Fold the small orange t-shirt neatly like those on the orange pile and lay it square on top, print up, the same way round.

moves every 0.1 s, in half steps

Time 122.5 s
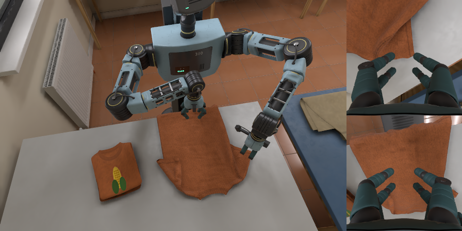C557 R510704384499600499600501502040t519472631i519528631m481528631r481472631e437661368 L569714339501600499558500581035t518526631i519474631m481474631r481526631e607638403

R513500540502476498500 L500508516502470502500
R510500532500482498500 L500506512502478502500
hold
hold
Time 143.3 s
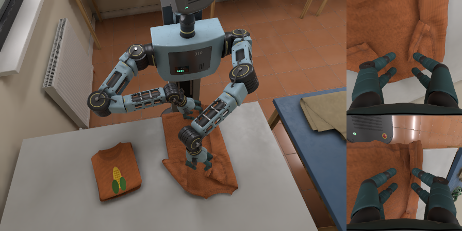C557 R512721393548587506586452514030t519477631i519523631m481523631r481477631e411670379 L515718327520597489596478482033t519525631i519475631m481475631r481525631e558649385

R441456459496498528500 L548446545508488515500
R438462455496500526500 L563450553508488515500
R434468450497500524500 L568452560508488515500
R429474444499502522500 L568458562508488515500e607466529
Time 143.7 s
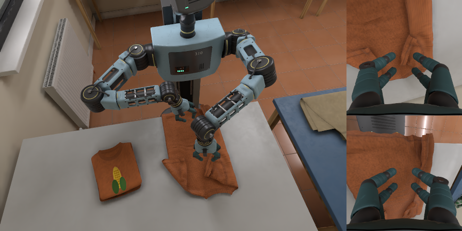C557 R502715386536593505592464516030t519477631i519523631m481523631r481477631e406664382 L523710334512599493598487488033t519525631i519475631m481475631r481525631e574642387

R424476437499502522500 L564462563510488518500e599472532
R423478431497502522500 L552472564510488518500
R426480425497502522500 L536480564510488516500
R432482422497502522500 L513490564507488511500
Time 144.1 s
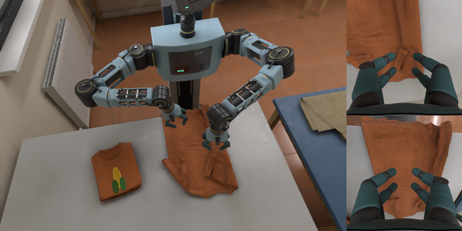C557 R491712377526596504595473515030t519477631i519523631m481523631r481477631e401661386 L531705343504600497600496493033t519525631i519475631m481475631r481525631e589638392

R442484421497502522500 L495496568505490507500
R456488425497504522500 L477500576504490503500
R474492428497504522500e525484477 L466500584502492500500e503482508
R492496430498502518500 L457502593502490500500e493478507
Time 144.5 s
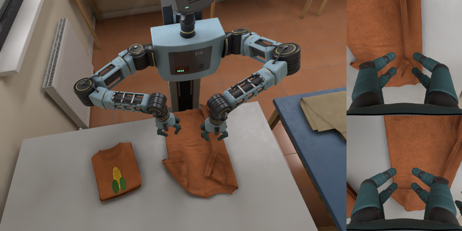C557 R482710363514599503598486514030t519477631i519523631m481523631r481477631e402659386 L529704355500600499600500499033t519525631i519475631m481475631r481525631e593636395

R508500428498502514500 L450502598502490500500e485476504
R521504424497500510500 L445504601502490500500e480480501
R529508419497500510500 L443504601500492500500e472480498
R534510418497500508500 L444504599500492500500e468482496
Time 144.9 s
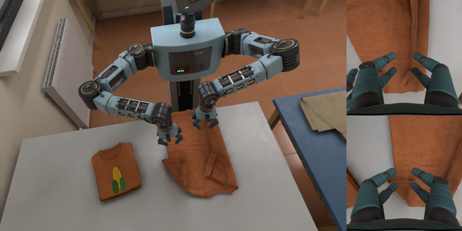C557 R483710351507600502599493514030t519477631i519523631m481523631r481477631e409658380 L521705371501600499600499505033t519525631i519475631m481475631r481525631e591632395

R535512420497500508500 L447504593502492500500e464482495
R533512426497500508500 L452502582502492500500
R530512433497500508500 L458502571502492500500
R524508447497500508500 L468502554502490502500
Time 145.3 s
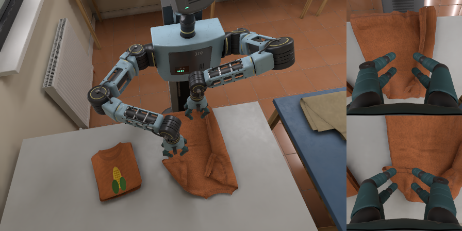C557 R488712338503600502599497514030t519477631i519523631m481523631r481477631e419658374 L512705384501600499600499509033t519525631i519475631m481475631r481525631e584629395

R519506462 L476502539502490502500
R513504480495500503500 L486500524
hold
hold
